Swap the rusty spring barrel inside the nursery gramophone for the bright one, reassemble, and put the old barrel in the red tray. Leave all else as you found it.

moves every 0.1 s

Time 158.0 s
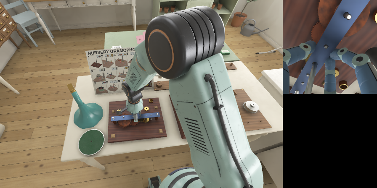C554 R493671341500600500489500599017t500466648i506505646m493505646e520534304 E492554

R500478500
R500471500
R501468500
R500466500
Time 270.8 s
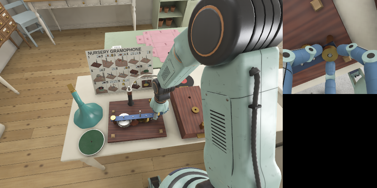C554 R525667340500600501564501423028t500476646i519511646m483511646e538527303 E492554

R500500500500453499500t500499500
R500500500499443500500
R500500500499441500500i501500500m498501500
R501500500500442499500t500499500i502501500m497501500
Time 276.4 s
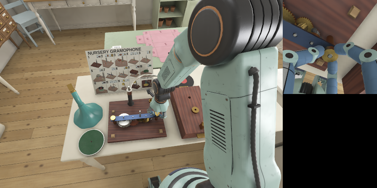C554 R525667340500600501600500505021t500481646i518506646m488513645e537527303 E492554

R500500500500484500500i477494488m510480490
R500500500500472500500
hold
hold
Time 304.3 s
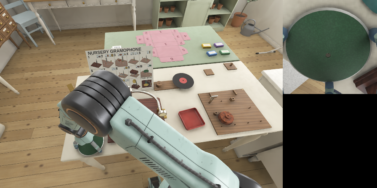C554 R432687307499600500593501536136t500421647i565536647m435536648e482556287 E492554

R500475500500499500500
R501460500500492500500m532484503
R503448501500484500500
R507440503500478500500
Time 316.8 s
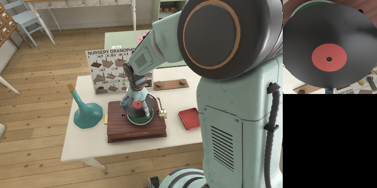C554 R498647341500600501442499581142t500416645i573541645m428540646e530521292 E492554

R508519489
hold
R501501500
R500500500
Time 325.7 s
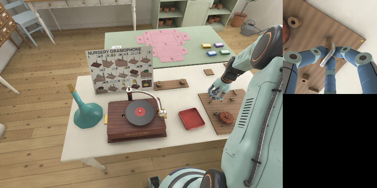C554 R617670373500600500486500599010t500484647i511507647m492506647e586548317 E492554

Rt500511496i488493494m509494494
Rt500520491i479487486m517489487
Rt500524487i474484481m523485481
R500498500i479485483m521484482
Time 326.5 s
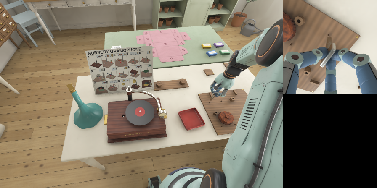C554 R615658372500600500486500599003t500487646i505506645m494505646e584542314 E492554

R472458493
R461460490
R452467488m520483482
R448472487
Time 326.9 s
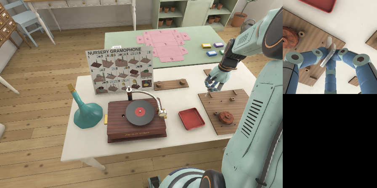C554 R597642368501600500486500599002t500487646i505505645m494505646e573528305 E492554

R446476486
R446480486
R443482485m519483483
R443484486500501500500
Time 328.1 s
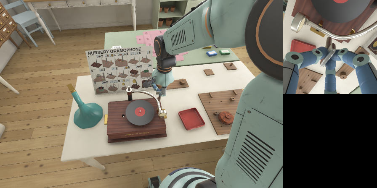C554 R522626348502600501488499599002t500487646i505505645m494505646e545513281 E492554

R441500485
R442501486
R440504486
R441508485
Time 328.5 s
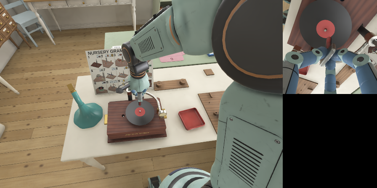C554 R496627341501600501488500599002t500487646i505505645m494505646e536514282 E492554

R444513486
R451517488
R466520492
R480520496t501522487m517481484
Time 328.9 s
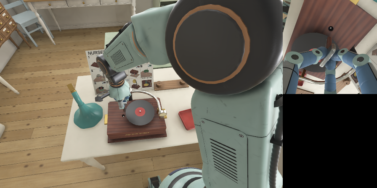C554 R479635336501600500488500599002t500487646i505505645m494505646e526519285 E492554

R491513498t501523487
R498504500500501501500t501523487
Rt501523487
Rt501523486
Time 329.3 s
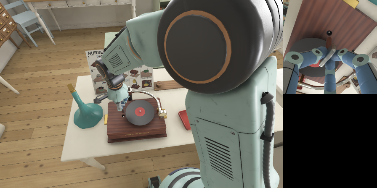C554 R477637336501600500489500599002t500487647i504505644m494504646e524520287 E492554

R500500500
R500502500499499500500t501523486
R500505500499498501500t501523486
R499506500499498501500t501523486m517481484
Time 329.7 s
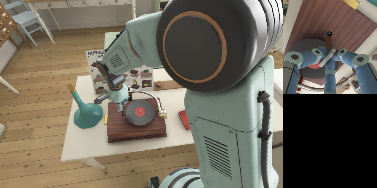C554 R477638336500600499487501599002t500487647i504505644m494504646e523521287 E492554

R500505500499498500500t501523486
R500505500499498500500t501523486
R500505500499498500500t501523486
R499505500499498500500t501523486
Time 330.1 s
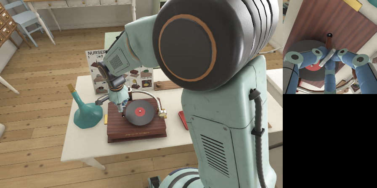C554 R477641336500600498484502599002t500487647i504505644m494504646e522522289 E492554

R499506501499498500500t502523486
R500506501t502523486
R500505500499499501500t502523486m516481485
R500505500t502523486
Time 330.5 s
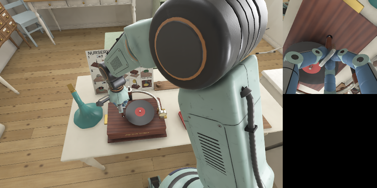C554 R477643336499600496482504598002t500487647i504505644m493504646e521523290 E492554

R500505500t502523486
R500506500t502523485i480485483
R500505500t502523486
R500504500t502523486i482485484
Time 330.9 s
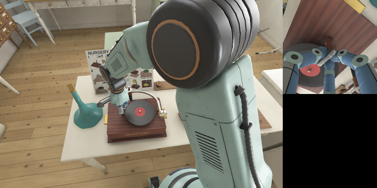C554 R477646336499600496482504598002t500487647i502506644m492503646e521524292 E492554

R500504500500499500500t502524486
R500504500t502524485m518483484
R500504500t502524485i483484484
R500505500t501524486m518483485
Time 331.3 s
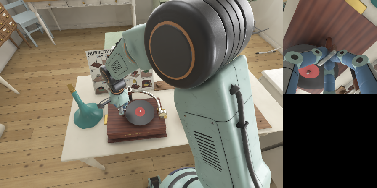C554 R477648336499600496481504598002t500487647i502506644m492503646e520525292 E492554

R500505500t501524486m518484485
R500505500t501524486i483483484
R500506500t501524486
R500506500t501524486
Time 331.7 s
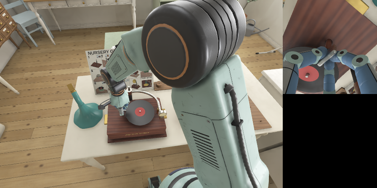C554 R477650336499600496481504598002t500487647i502506644m492503646e519526293 E492554

R500505500t501524486i484483484
R500505500t501524486
R500505500t501524486i484482484m517485486
Rt501524486
R500500500
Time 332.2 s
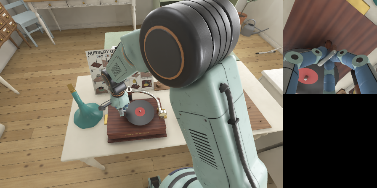C554 R477652336499600496481504598002t500487647i502505644m492503646e518527294 E492554

hold
R500500500
hold
Rt501524485i484481483m517486486
hold
Rt501515492i490488491m511491493
R500500499500501500500t500503499i498498499m502498499
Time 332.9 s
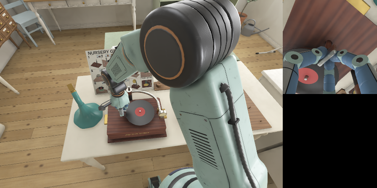C554 R477652336499600496482504598003t500486647i503506644m492503646e518527294 E492554

Rt500498500i501501500m499501500
Rt500497500i503502500m497502500
R500496500t500493499i509504500m492505499
R501484500t500480499i521509502m482511500
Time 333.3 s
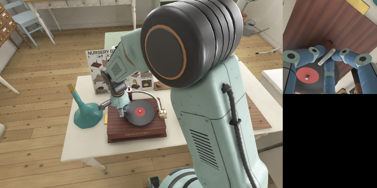C554 R477650336499600496482504598015t500480647i508509644m487507646e519527294 E492554

R499475505499496502500i523510502m482511500
R495476516496487507500t500489500i517507502
R491484525494479512500t500498500i509503501
R487493526492473515500m498502500
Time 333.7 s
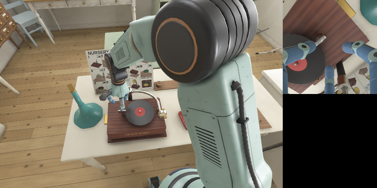C554 R474641343489599488460506591051t500465647i528517647m471516646e522526295 E492554

R483499522493470518500
R479501519495468522500
R476500517498468525500
R474498517502469528500
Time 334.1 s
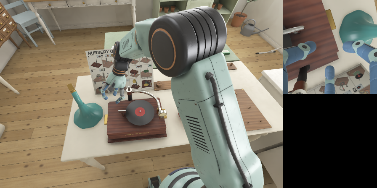C554 R463641351466590472422490562051t500466647i528517647m471517646e522535306 E492554

R472496517505470530500
R471495517508471531500
R471495518511473533500
R471495518514475534500i501500500
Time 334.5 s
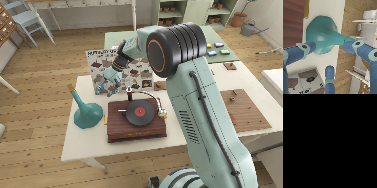C554 R450638358441572463419446522051t500466647i529517647m471517646e521546315 E492554

R472495518517477534500
R472495517520479534500
R472496515521481535500
R473497512522483535500
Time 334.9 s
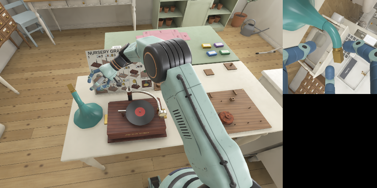C554 R437635365423548459456412480051t500466647i529517647m471517646e519559323 E492554

R474499508523485535500
R475501503523488534500
R477503499521491530500
R482504496516494523500
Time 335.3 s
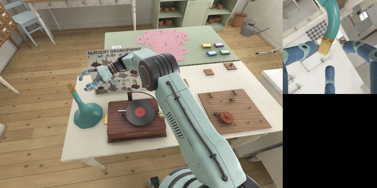C554 R427634366413523456504415447051t500466647i529517647m471517646e516574327 E492554

R488504495510497516500
R494503497504499507500
R499501499501500502500
hold
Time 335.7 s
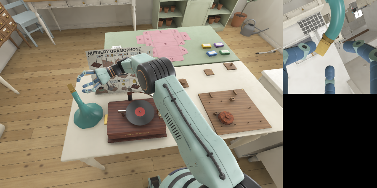C554 R425635365412517456513419442051t500466647i529517647m471517646e514578328 E492554

hold
R492501496
R484502491
R479503488501500500500
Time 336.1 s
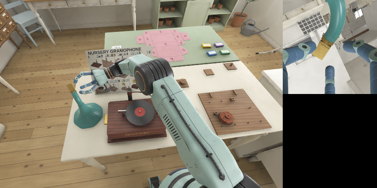C554 R420635363412517456513419442051t500466647i529517647m471517646e512579327 E492554

R477503488
R479503490
R483503492
R492502496
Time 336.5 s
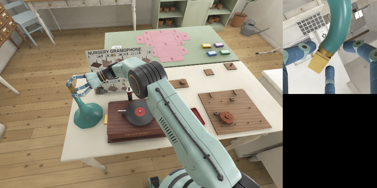C554 R412637359412517456513420442051t500466647i529517647m471517646e507580324 E492554

R498501499
hold
hold
Rt500505500i495498500m504498500
hold
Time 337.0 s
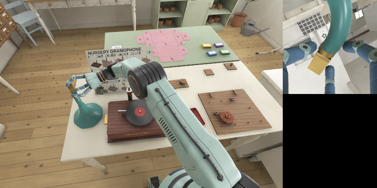C554 R412637359412517456513420442047t500468647i527516647m473516646e507580324 E492554

Rt500505500i495498500m504498500
Rt500505500i495497500m504498500
Rt500499500i495497500m504498500
Rt500499500i495497500m504498500
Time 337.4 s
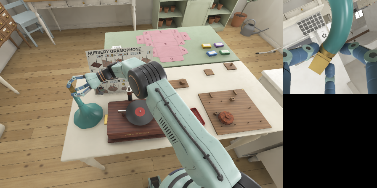C554 R412637359412517456513420442038t500471647i522513647m477513646e507580324 E492554

Ri495497500m504497500
Ri495497500m504497500
Ri495496500m504497500
Ri495496499m504498500
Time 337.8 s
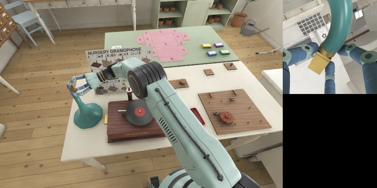C554 R412637359412517456513420442032t500470647i518511648m481511647e507580324 E492554

Ri494496499m504497500
Ri494495499m505497500
Ri494495499m505497500
Ri499498499m505497500
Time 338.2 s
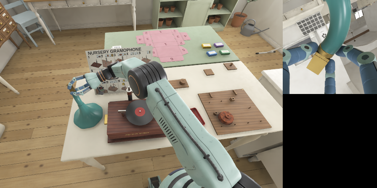C554 R412637359412517456513420442028t500469647i514510648m486509647e507580324 E492554

Rt500510497i488492493m510494494
Rt500527488i470481476m527483478
Rt500540477i458474456m538476460
R500501500500500499500t500540474i463473454m536475456
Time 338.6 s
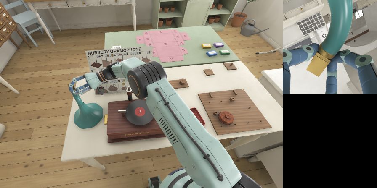C554 R412637359412517456513420442015t500473646i504509643m494508643e507580324 E492554

Rt500540474i465473457m535475458
Ri469474460
R500499500
R499489500
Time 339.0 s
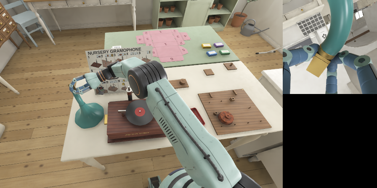C554 R412636359412518456513420442013t500474645i501508641m495507642e507579324 E492554

R499477500
R500468500498501499500
R502464500495501497500
R511456502485504491500
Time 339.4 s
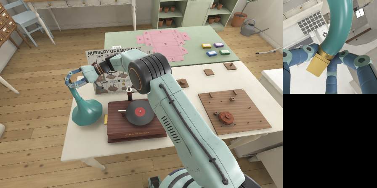C554 R413622359412518457509416446013t500474645i501508641m495507642e509571322 E492554

R524454504475506485500
R541461507466508481500
R554476509460510479500
R560490510455510479500i468475460
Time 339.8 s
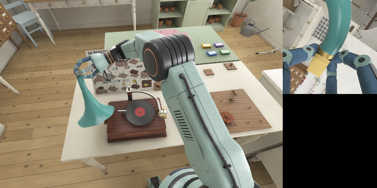C554 R428609361412521458482402488013t500473645i502507641m495507642e519554320 E492554

R562500510452510480500
R561509510451511482500
R559513510451511484500
R560519510451510486500
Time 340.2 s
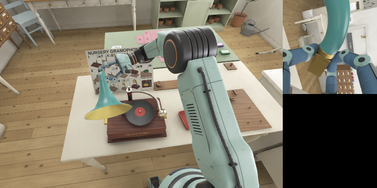C554 R457612366410514460461434564013t500473645i502507642m495507642e532552323 E492554

R559523509452510488500
R557526509455509491500
R550527508462508494500
R538527505472506496500m534476460
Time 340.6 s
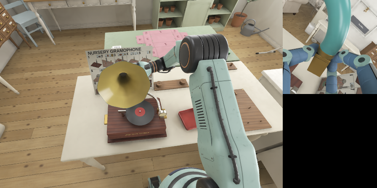C554 R478622370406504466466484593013t500473645i502507642m495507642e544559330 E492554

R523522502482503498500
R510513501491501499500
Rm534476459
hold
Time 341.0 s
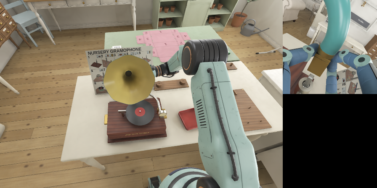C554 R485627371405500468468500595013t500473645i503507642m494508643e548564332 E492554

hold
hold
R500502500499501499500
R499504500498501498500
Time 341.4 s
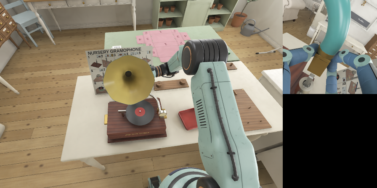C554 R484628371405501469469501595013t500473645i503507642m494508643e548564332 E492554

R499505501498501498500
R499505501498501499500
R499505501498501499500
R498505500498501498500
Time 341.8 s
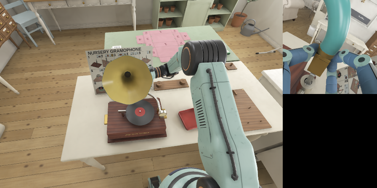C554 R484631371405502470470503595013t500473645i503507642m494508643e548565332 E492554

R498505500498501498500
R499505500
R500505500
R500505500499500500500
